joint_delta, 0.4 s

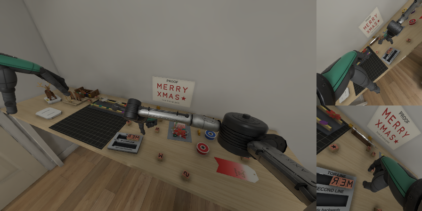R joints 83 12 -84 86 40 -99 98, 551 14 67, 0 0 -100, 87 -49 0, 22, tips 15 21 124, 16 72 125, 7 43 74, -10 40 66, -22 39 59. L joints 80 76 -37 111 101 -90 0, 437 297 322, 0 0 -100, -81 59 0, 96, tips 15 12 123, 21 -106 124, 4 -106 125, -13 -107 122, -28 -104 102. Torso joints 251. Base. Head -5 26. Camera 145 -8 475, 84 -8 -54, -9 -100 1

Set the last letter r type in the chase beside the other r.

R510649497611566379697499t500500500m500500500r500500500l500500500 L440577506477590540338500 B500500500
